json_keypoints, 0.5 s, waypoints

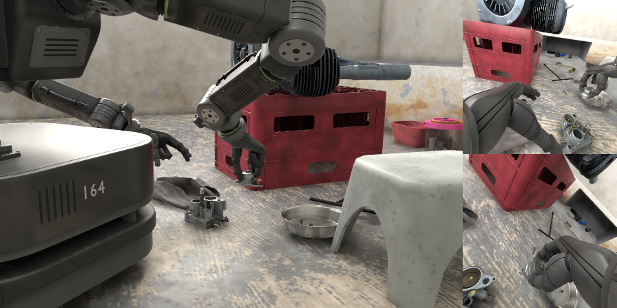R 461 -246 116, 0 0 -100, 93 -37 0, 21, tips 12 22 104, 20 55 105, 5 56 105, -8 36 47, -18 35 43. L 444 -45 136, -15 -73 -67, -98 21 -1, 81, tips 13 11 103, 20 -89 104, 5 -90 105, -8 -34 55, -18 -33 50. Camera -521 -758 409, 85 48 -21, 49 -87 0
{"right": {"points": [461.1, -246.2, 236.1, 441.8, -238.8, 116.2, 480.1, -254.1, 116.1], "thumb": [12.3, 21.7, 104.2], "index": [19.7, 55.0, 105.5], "middle": [5.5, 56.1, 105.4], "ring": [-8.3, 36.3, 46.9], "little": [-18.3, 34.9, 42.6]}, "left": {"points": [462.8, 42.9, 216.2, 395.2, -33.9, 135.9, 493.5, -55.4, 136.6], "thumb": [12.6, 11.1, 103.0], "index": [19.8, -89.0, 103.8], "middle": [5.4, -90.1, 105.0], "ring": [-8.4, -33.9, 55.1], "little": [-17.9, -32.8, 49.9]}}

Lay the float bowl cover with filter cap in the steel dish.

{"right": {"points": [496.9, -412.0, 210.2, 485.7, -406.8, 90.1, 509.3, -418.5, 90.3], "thumb": [13.5, 32.6, 102.2], "index": [18.8, 49.6, 104.2], "middle": [5.3, 49.5, 103.1], "ring": [-8.4, 36.5, 46.8], "little": [-18.0, 34.9, 42.6]}, "left": {"points": [462.8, 42.9, 216.0, 395.2, -33.9, 135.6, 493.4, -55.4, 136.4], "thumb": [12.7, 10.8, 102.8], "middle": [5.4, -90.4, 105.0], "ring": [-8.4, -33.9, 54.8], "little": [-17.4, -32.7, 49.5]}}
